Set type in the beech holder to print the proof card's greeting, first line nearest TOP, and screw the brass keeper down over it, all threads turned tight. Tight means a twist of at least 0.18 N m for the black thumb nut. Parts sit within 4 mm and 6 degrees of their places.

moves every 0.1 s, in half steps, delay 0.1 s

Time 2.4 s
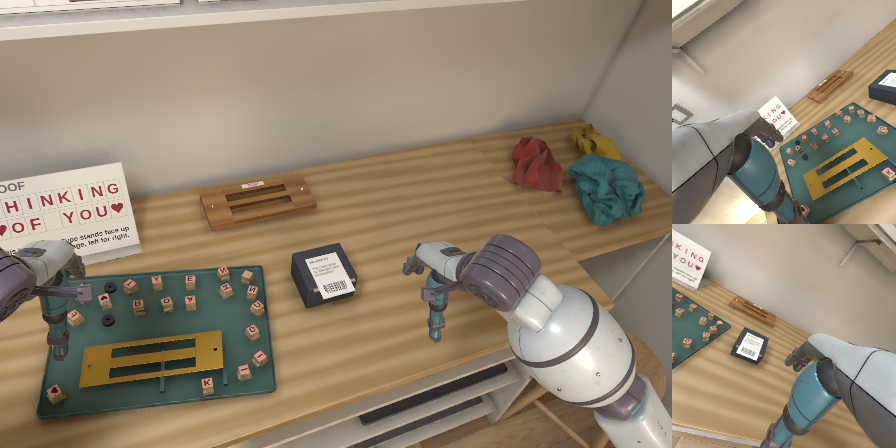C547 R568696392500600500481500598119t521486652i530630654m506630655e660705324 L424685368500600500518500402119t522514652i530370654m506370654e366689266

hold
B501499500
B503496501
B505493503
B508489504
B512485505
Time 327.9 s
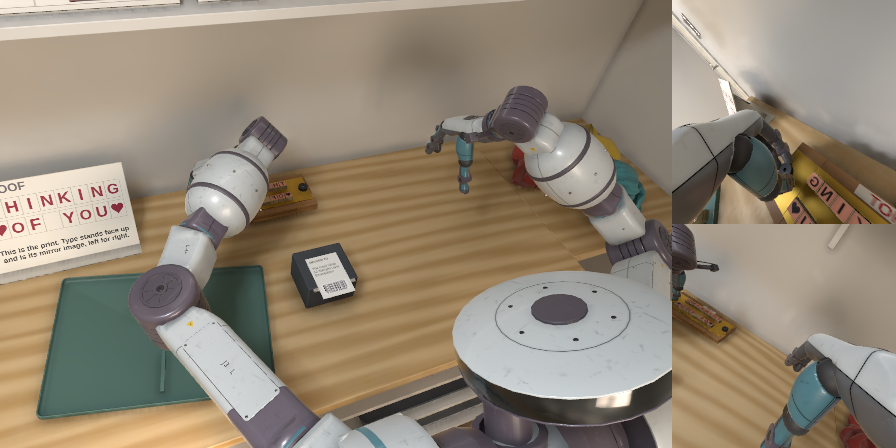C547 R594696487500600500461500592119t521486652i530630654m506630655e698705440 L458746494498600500600502496015t522460653i533425655m508424654e457702381

L498500496502608499500t501491498e419496404
L496500497501614497500
L496500497501610497500e439492412
L496500497503598496500e454492429
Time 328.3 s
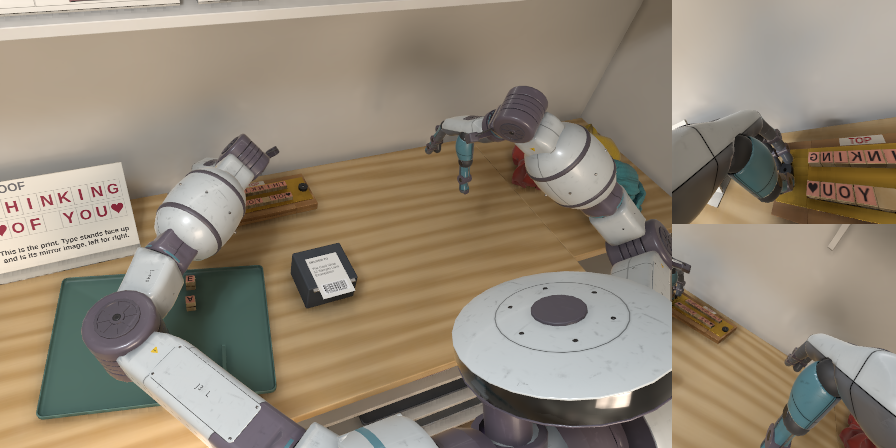C547 R594696487499600500461500592119t521486652i530630654m506630655e698705440 L458746493498600500574502432015t523460653i534425654m509425653e443701365

L496500497503588496500
L495500498503582496500
L496500500501578497500e491506482
L496502500501576497500
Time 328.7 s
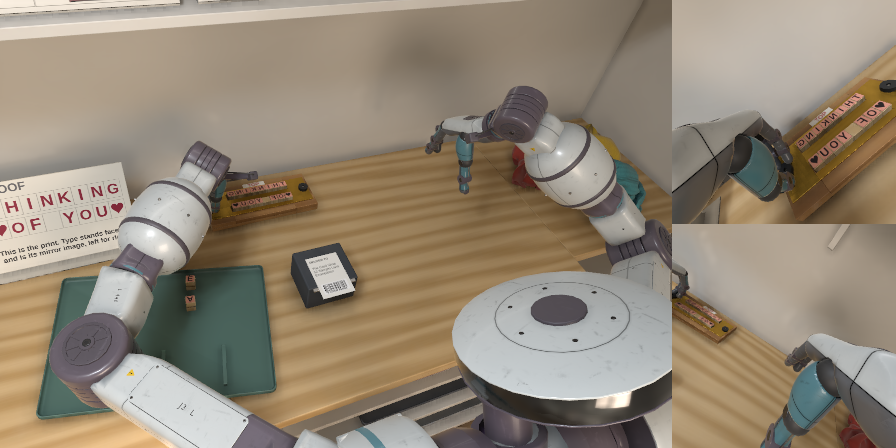C547 R594696487499600500461500592119t521486652i530630654m506630655e698705440 L458746493498600501517501401014t523459653i534425654m509425653e436700355

L496500500501574497500t498492498
L496502500500574496500
L496502502498576496500
L496502502499578498500e538506559
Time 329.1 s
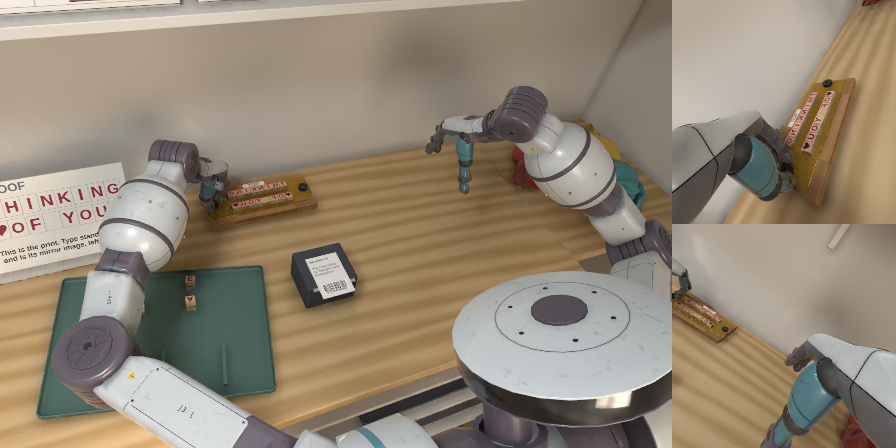C547 R594696487500600500461500592119t521486652i530630654m506630655e698705440 L458746493500600501464501407014t523459653i534424655m509424654e438703357

L497500504500582500500
L497500504500588500500t499494498m500503499
L497502504497582499500t499497499i499503499m500502499
L497502504497570499500t500501500i500501500m500501500
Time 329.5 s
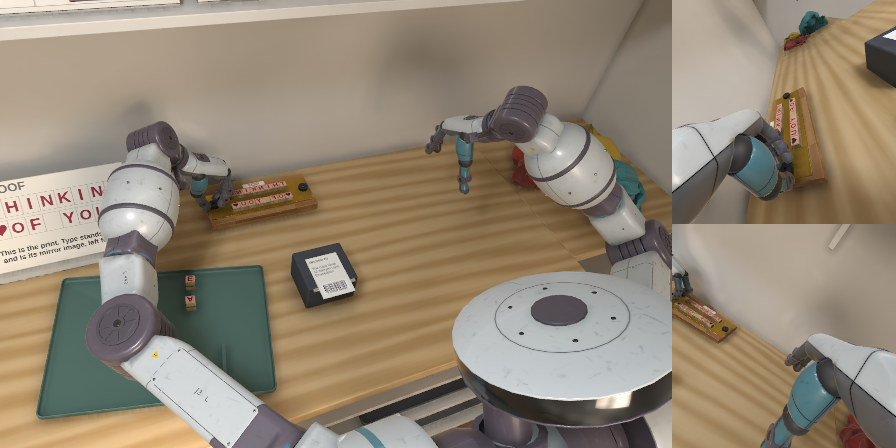C547 R594696487500600500461500592119t521486652i530630654m506630655e698705440 L457746493501600502419502442014t522458653i534424655m509424654e447703371

L499500503498534501500i500499500m500499500
L500500500496486502500t500501500
L499502498496444502500t499501500i500499500m500498500
L498502496500422500500i500498500m500498500
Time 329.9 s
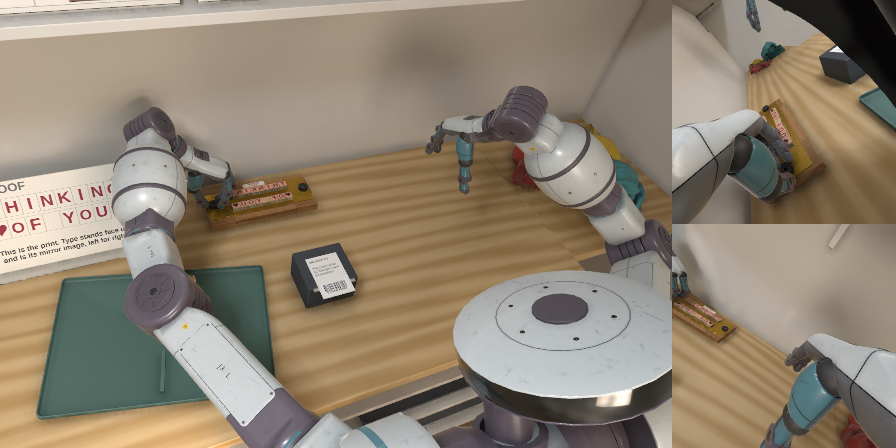C547 R594696487500600500461500592119t521486652i530630654m506630655e698705440 L457746494502600500407502463017t523460653i534422655m509423654e456701381

L501500497503414501500t499506500i500495500m500494500e423520398
L502500499502416499500i499495499m500493500
L503500501504420498500i499495500m500494501
L504500498504424498500i499499500m500499501e462490441
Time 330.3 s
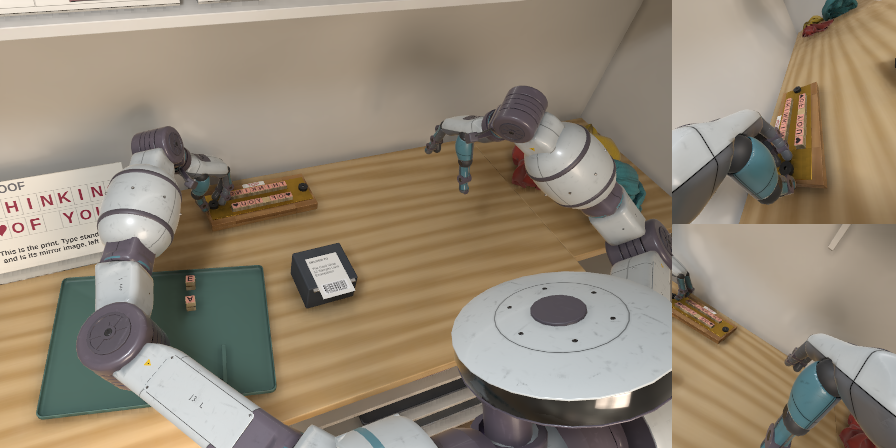C547 R594696487499600500461500592119t521486652i530630654m506630655e698705440 L457746493500600500442500419027t522465653i534418655m509418654e442704363

L504500498504426500500i500501500m500502500
L504500498503426501500m500502500e485496474
L503500501502424499500
L504500503502422499500
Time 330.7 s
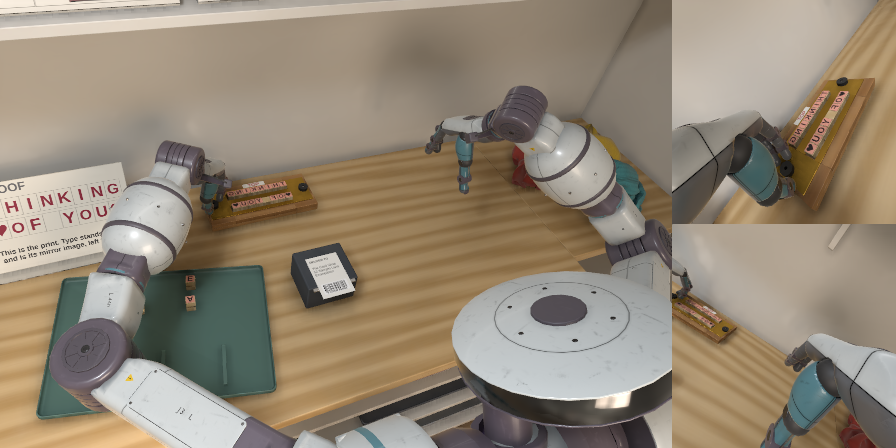C547 R594696487500600500461500592119t521486652i530630654m506630655e698705440 L457746493500600501492501400029t520467653i534417654m509417654e436703354

L504500503501418502500
L504500503501416502500e519494533
L504500503501406502500
L502500504499394503500e548492574
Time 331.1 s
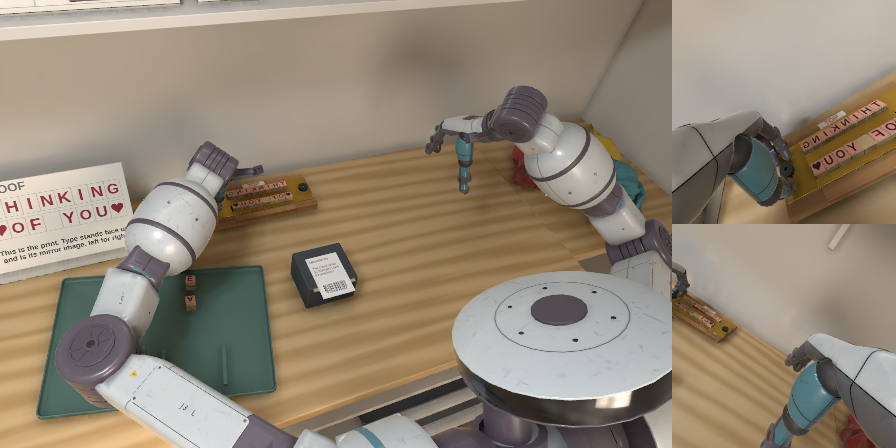C547 R594696487500600500461500592119t521486652i530630654m506630655e698705440 L458746493501600501548501412029t521467653i534417654m509417654e438702357

L504500504499386503500
L504500504497386504500e581496601
L504502503497404504500
L504500503497428504500m500501500
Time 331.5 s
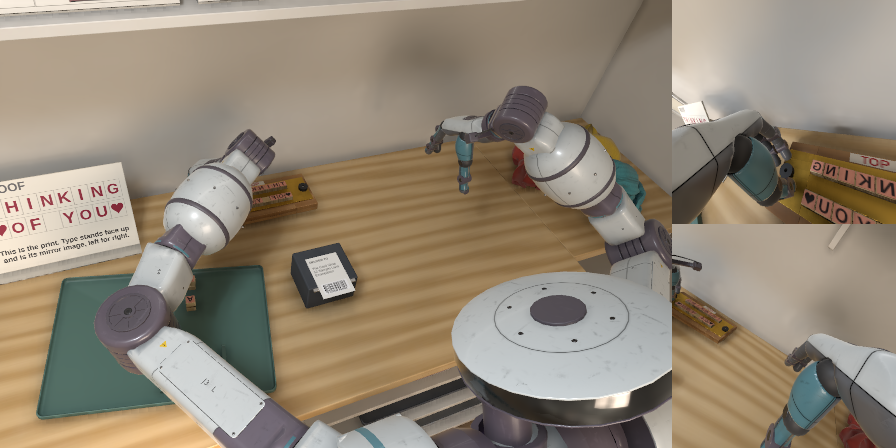C547 R594696487500600500461500592119t521486652i530630654m506630655e698705440 L458747493500600502596500471029t521466653i534417654m509417654e449702374

L500502500497458504500t500496500i500504500m500505500
L500500500496480502500
L500500500t500496500i500504500m500505500
Lt500496500i500504500m500504500
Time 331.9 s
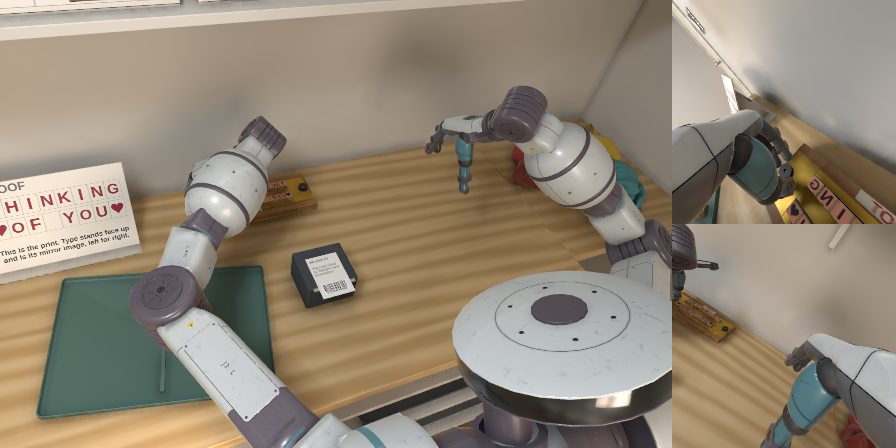C547 R594696487500600500461500592119t521486652i530630654m506630655e698705440 L458746494499600501600501506023t522464653i534420654m509421654e458703383

Lt500501500i500499500m501500500
Lt500497499i500501500m500501499
L500500500500502500500t500496499
L500500500500522500500m500502499e480494481
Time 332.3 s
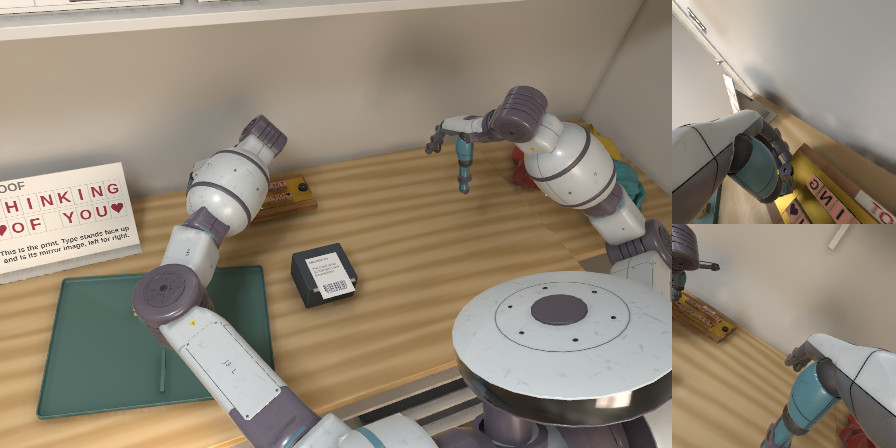C547 R594696487500600500461500592119t521486652i530630654m506630655e698705440 L458746494499600500600501506020t521463653i534422654m509423654e459702384

L499500498500546500500
L499500498500578500500i500501500m500502500e435496432
L496500497500602500500t500496499i500502499
L496500497502612499500m500503499e421496403
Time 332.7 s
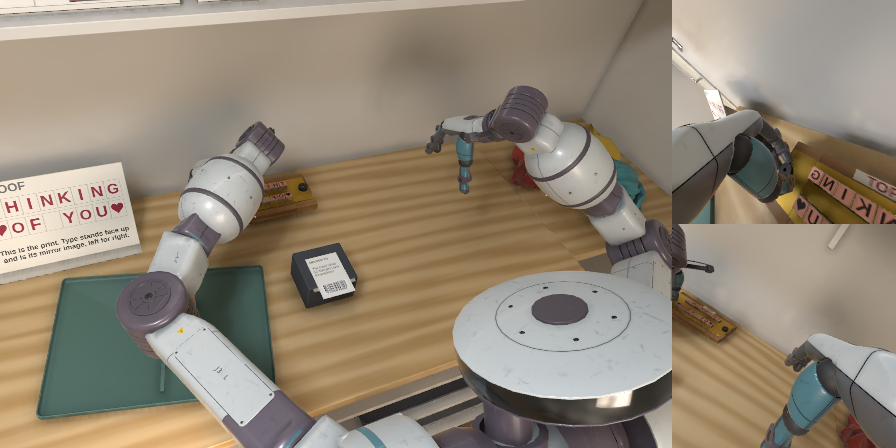C547 R594696487499600500461500592119t521486652i530630654m506630655e698705440 L458746494498600500597502476017t522461653i534423654m509424654e452702376

L496502497501612497500t500494498i499502499
L496500497501604497500t499493498m500503499e448492421
L496500497503594496500i499502500
L496500497503586496500e474498457
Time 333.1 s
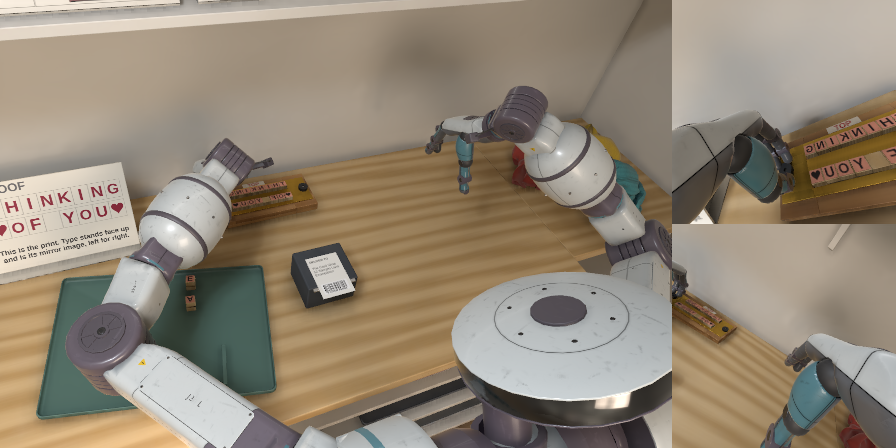C547 R594696487499600500461500592119t521486652i530630654m506630655e698705440 L458747493498600500552501415015t523460652i533424654m509425654e439700360

L496502500503580496500
L496500502501576497500i500504499m500504499
L496502500501574497500t498494499
L496502500501574497500
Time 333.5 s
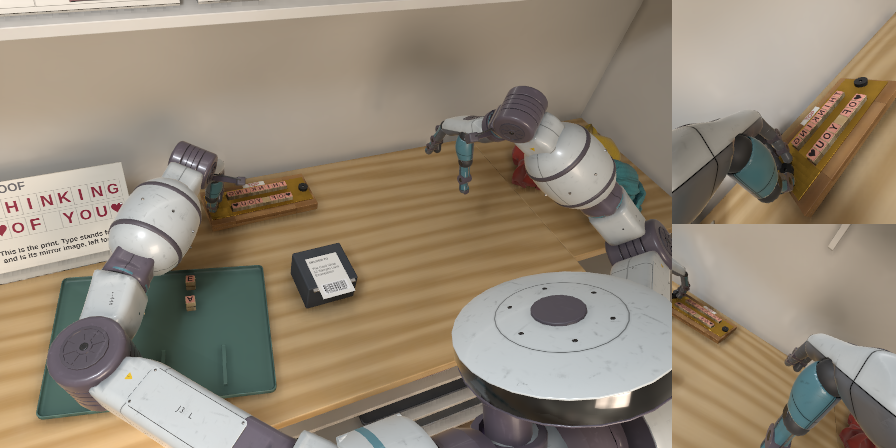C547 R594696487500600500461500592119t521486652i530630654m506630655e698705440 L458746493499600501497501400015t523459652i533424654m509425654e436701354

L496502500501574497500
L498502501499576498500e532508551
L496502502497580499500
L497502504497586499500
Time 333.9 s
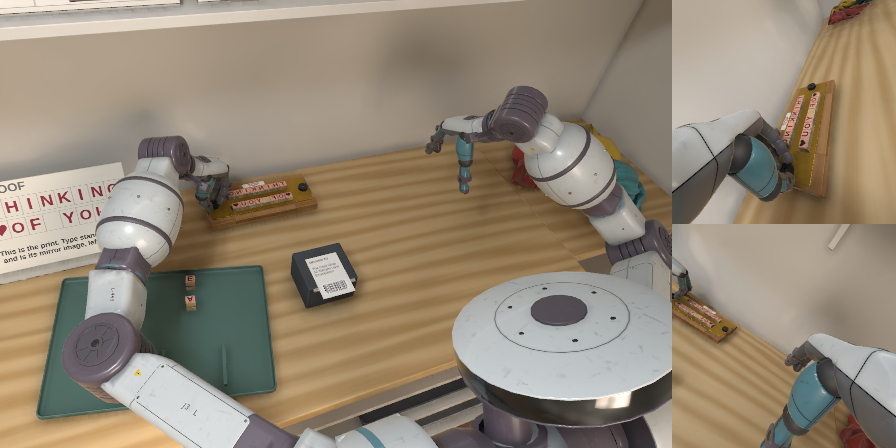C547 R594696487500600500461500592119t521486652i530630654m506630655e698705440 L457746493500600502446502416014t522459653i534424654m509424654e440704360

L497502504497586499500t499496499i499503499m500503499
L499502503497576499500t500499500i500501500m500501500
L498502501498556501500t500501500i500499500m500499500
L500502500498510501500
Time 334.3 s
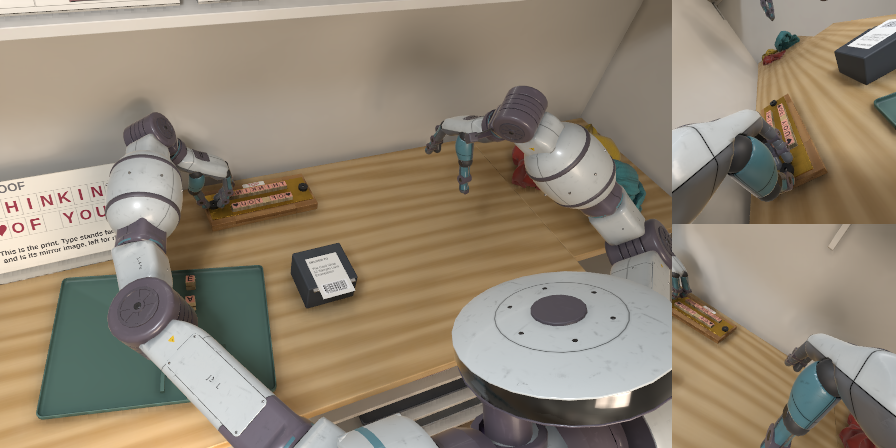C547 R594696487500600500461500592119t521486652i530630654m506630655e698705440 L457746493502600501409502459015t523459653i534423654m509424655e454702379

L499502498498464501500t499501500i500499500m500499500
L498502496498432501500t499501500i500499500m500498500
L498500496500416500500t500504500i500496500m500496500e422522400
L502502499502414499500t500505500i500495500m500494500
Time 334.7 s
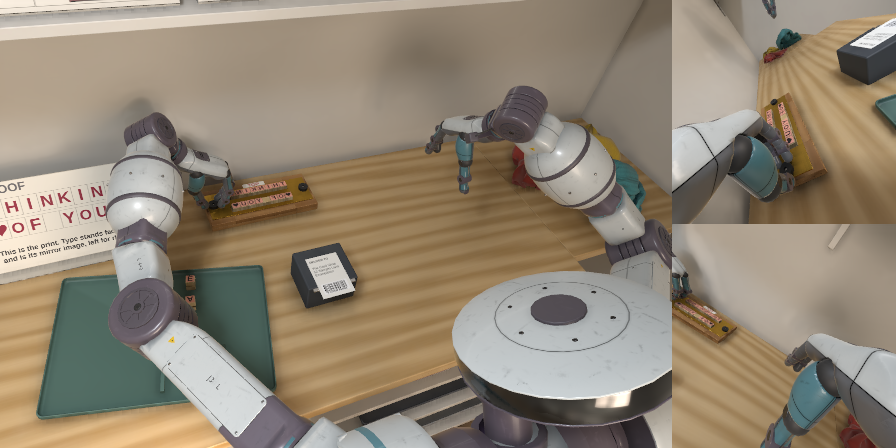C547 R594696487500600500461500592119t521486652i530630654m506630655e698705440 L457746493501600500416501446018t522460653i534422655m509422655e450704374

L502500499504418498500i499494500m500494500
L504500500504422498500t499503500m500498500
L504500498504424498500i499500500
L504500500502426499500i500502500
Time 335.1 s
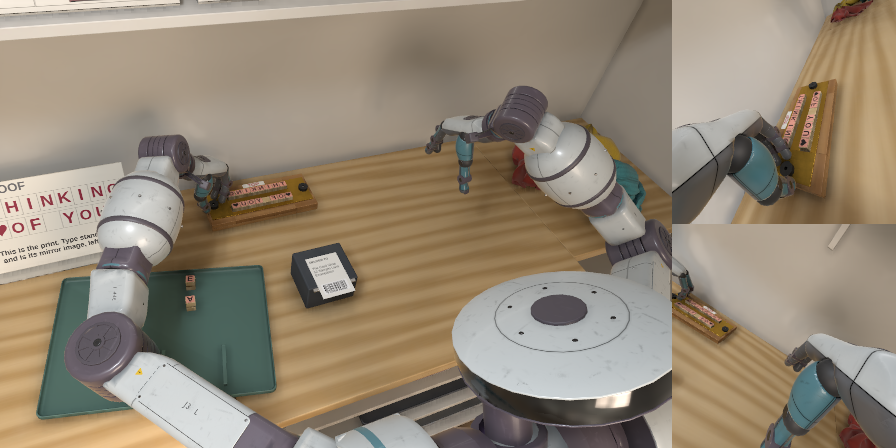C547 R594696487499600500461500592119t521486652i530630654m506630655e698705440 L457747493500600500460500408029t522465653i533416655m509416655e439705358

L503500501503424501500
L504500503503422501500
L505500502503418501500t504499500
L508500503500416500500t507499501
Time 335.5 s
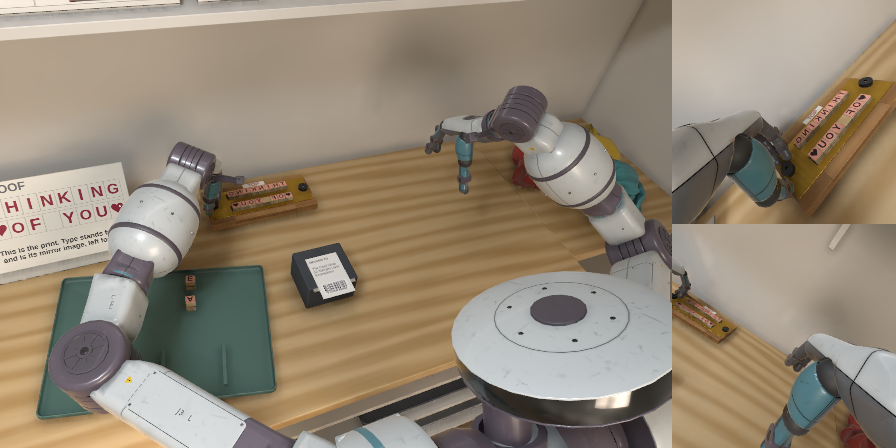C547 R594696487500600500461500592119t521486652i530630654m506630655e698705440 L457747493500600501513501401030t516467653i533417655m509417655e436703354

L511500504500408500500t510500501e529494550
L516498505501396502500t514500502e544494572
L517498507501388502500t517501502e563498591
L512500510499384503500t511501501e578496604
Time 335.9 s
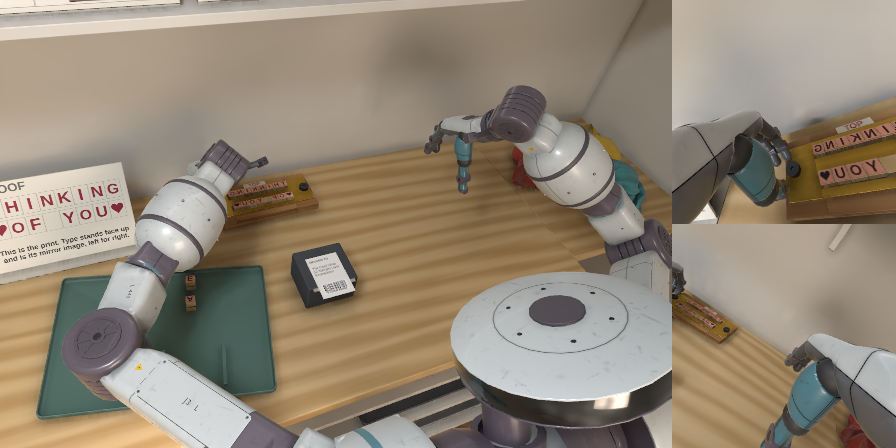C547 R594696487500600500461500592119t521486652i530630654m506630655e698705440 L456747492500600501570501429028t517466653i533418654m509417655e441702362

L504500507497394504500t503501500
L501500502497416504500t497500500
L500500500497444504500t495495499i500503500m500504500
L500502500497472504500t495494499i500504500m500505500
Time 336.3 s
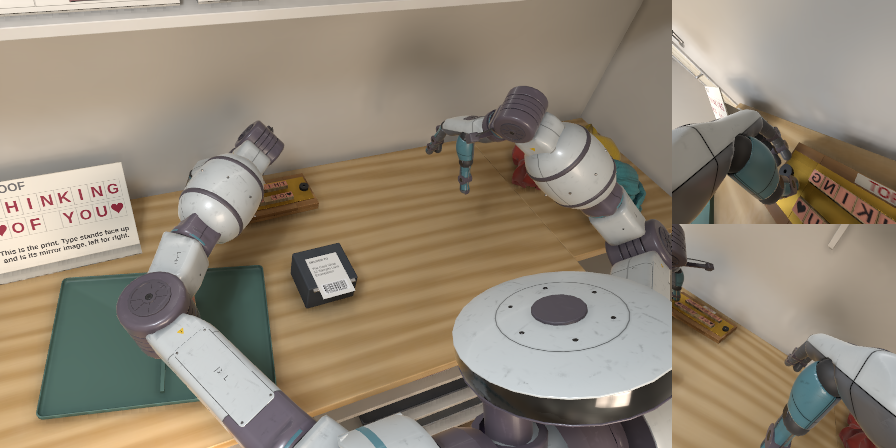C547 R595696487500600500461500592119t521486652i530630654m506630655e698705440 L458746494500600501600501493029t526467654i533418654m509417655e455702380

L500502500499490503500t497497500i500505500m500505500
L500502500498496501500t499500500i500505500m500505500
Lt499498499i500500499m500501499
Lt500494498i500500499m500501499
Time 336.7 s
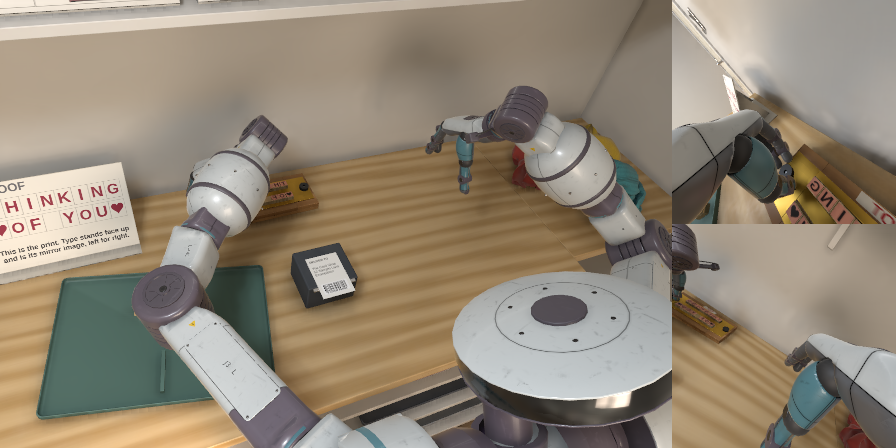C547 R594696487500600500461500592119t521486652i530630654m506630655e698705440 L458746494499600500600501506021t522465654i533423655m509423655e459703384

Lt500491497i500501499m500502498
Lt500490498
L497500499
L497500499501510502500
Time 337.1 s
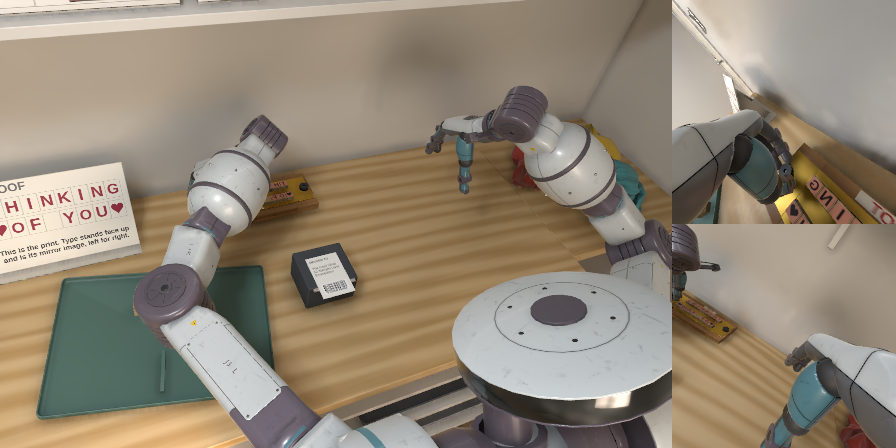C547 R594696487500600500461500592119t521486652i530630654m506630655e698705440 L459747494499600500600501506017t522462653i533424653m509425653e459703384

L497500499501530502500i499502500m500502500
L496500497500558500500t500492498e447494448
L496500497499588498500m500502500
L496502496499608498500t499493499i500501500e419496404
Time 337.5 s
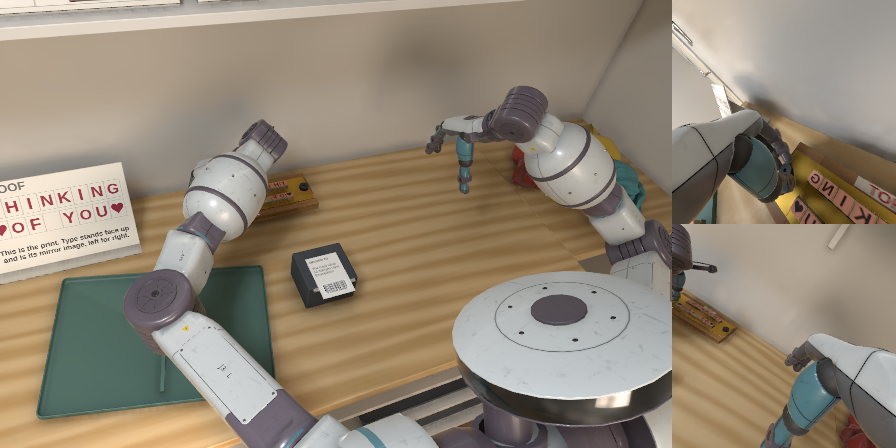C547 R594696487499600500461500592119t521486652i530630654m506630655e698705440 L459746494498600500599502486016t523461653i533425654m509425653e454702379

L494502496502614499500
L494500496504610498500e436492411
L494502496503600496500t497494498
L492502497503590496500e467494447
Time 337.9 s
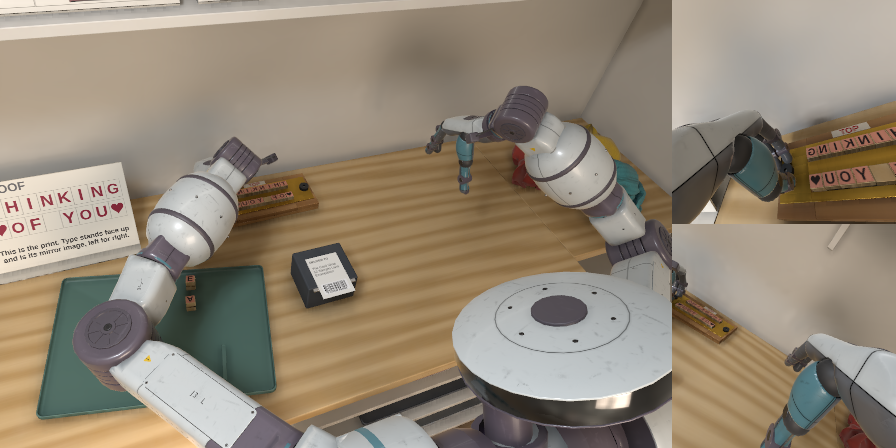C547 R594696487499600500461500592119t521486652i530630654m506630655e698705440 L459746493498600500561501421015t524460653i533424654m509425654e440701361

L493502499501584497500t497493498i500504499m500503499
L493502499501578497500
L496504500501574497500t498497499m500502500
L494502501501574497500
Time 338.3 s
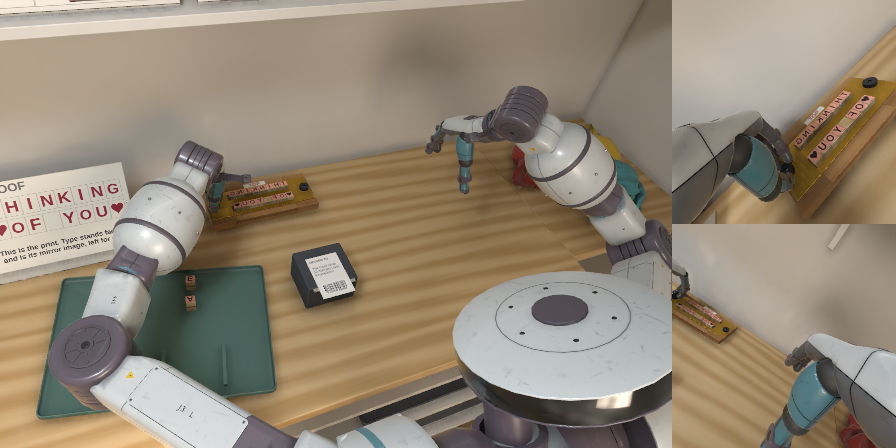C547 R594696487499600500461500592119t521486652i530630654m506630655e698705440 L458746493499600501504501400014t522459653i534424654m509426654e436701354

L496502500501574497500
L496504500501576497500e524512539
L496504500499578498500
L496504500497582499500
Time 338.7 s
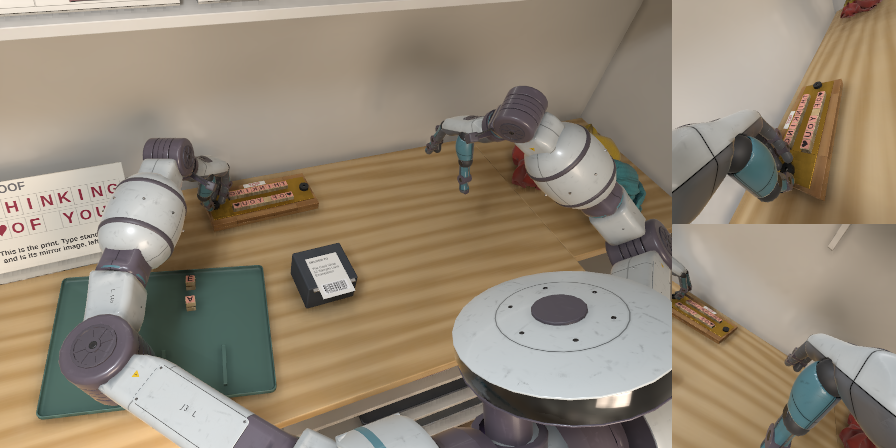C547 R594696487500600500461500592119t521486652i530630654m506630655e698705440 L458746493500600502453502412014t522459652i534423654m509426654e439704359

L496502502498586501500
L496504502498584501500t500499500i499502500m500502500
L496504500498572501500t501500500i500501500m500501500
Lt500501500i500500499m500499500
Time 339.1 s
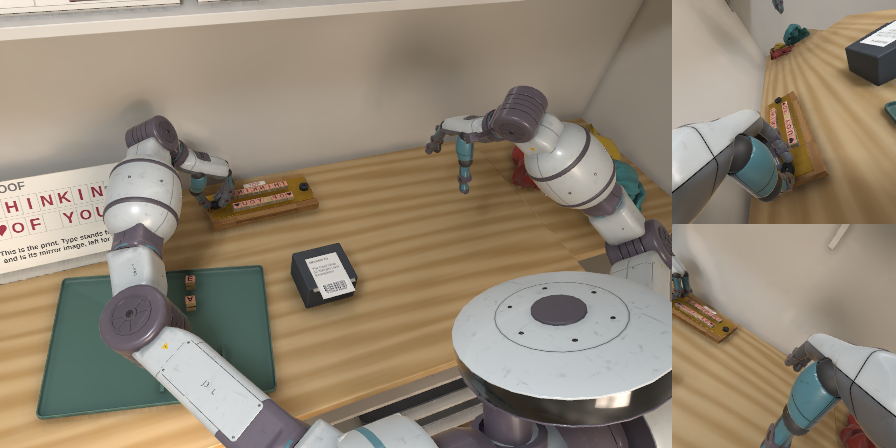C547 R594696487500600500461500592119t521486652i530630654m506630655e698705440 L458746494502600502412502453014t522458652i534423655m509425654e451703376

L497504499496490502500i500500499
L496504497496450502500t500502500i500499500m500498500
L497502495500424500500t500502500i500499500m500498500
L498502496502414499500t500505500i500496500m500496500e423520398
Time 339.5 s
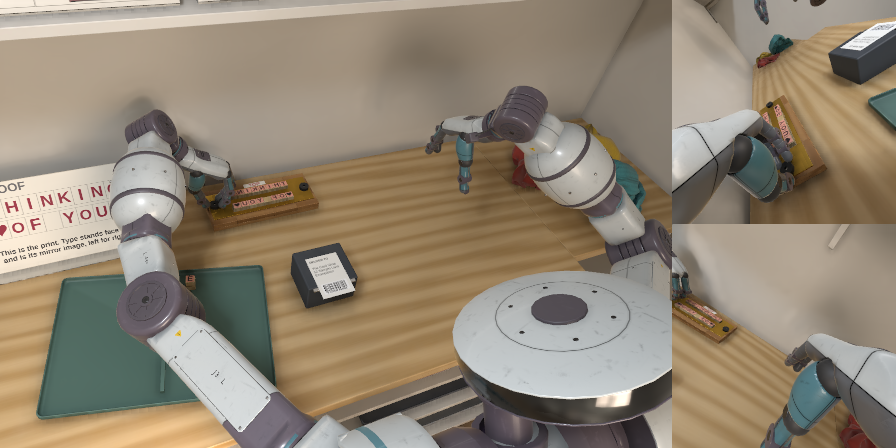C547 R594696487500600500461500592119t521486652i530630654m506630655e698705440 L457746493501600500411501454017t522460652i534421654m509423654e453703377

L501502497502414499500t500503500i500496500m500496500
L502502499502420499500i499496500
L504502500504424498500m500499500
L504500500504424500500t500501500i500501500m500499500
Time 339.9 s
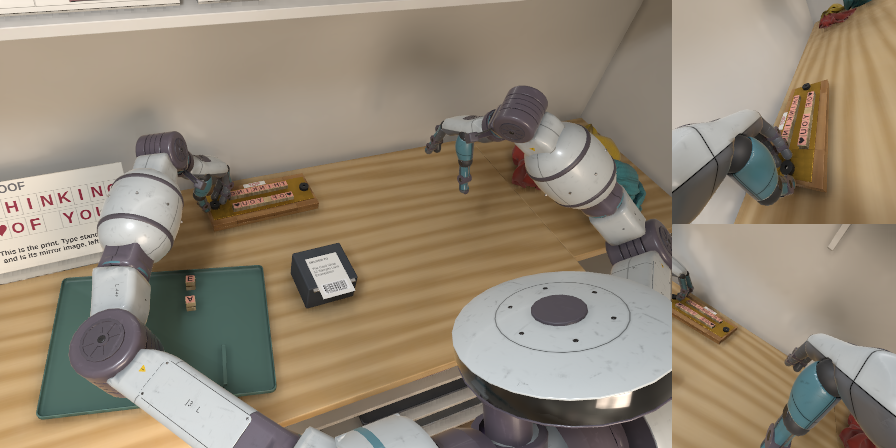C547 R594696487499600500461500592119t521486652i530630654m506630655e698705440 L457747493500600500453500412025t522463652i534416655m509419655e440705360

L502500499503424501500
L502500499503424501500t500502500
L505500502502422499500
L505500502503418501500t501501501
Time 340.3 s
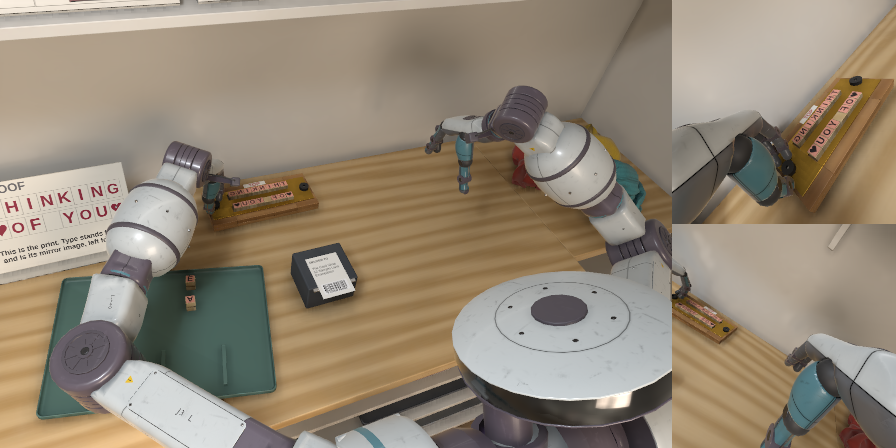C547 R594696487500600500461500592119t521486652i530630654m506630655e698705440 L457747493500600501505501400026t521464652i534417655m509418655e436703354

L504500503501414502500
L504500503501404502500
L504502504499394503500e549494576
L505502506499386503500
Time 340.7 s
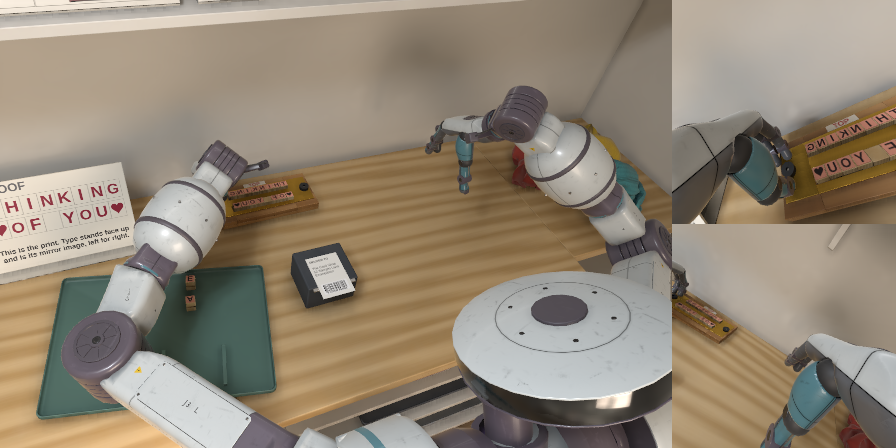C547 R594696487500600500461500592119t521486652i530630654m506630655e698705440 L458746493501600501562501422027t521465653i534417655m509418655e440703360

L504500507497386504500
L503500505498404505500t502500500e577496589
L504500503498428505500t501500500i499501500m500502500
L500500500497456504500i499505500m500505500
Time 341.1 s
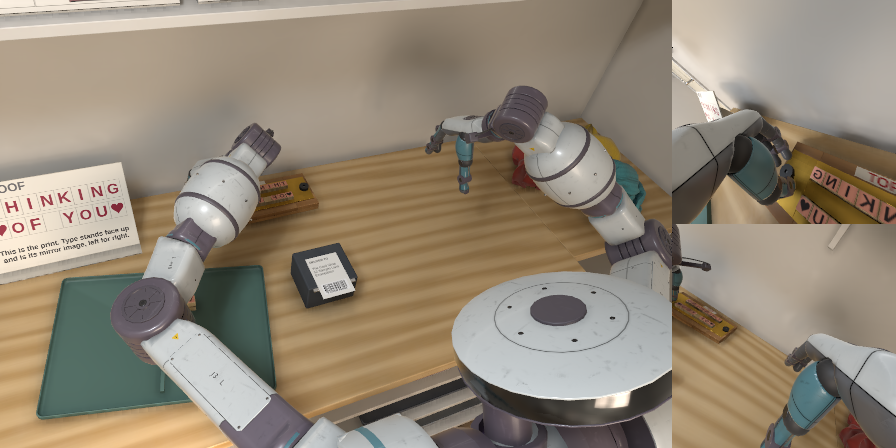C547 R594696487500600500461500592119t521486652i530630654m506630655e698705440 L458747494500600501599500486027t521465653i534417655m509418655e454703378

L500502500499480503500t499500500m500505500
L500502500499494503500i500505500m500505500
Lt500499500i500500499m500501500
Lt500495499i500501499m500502499
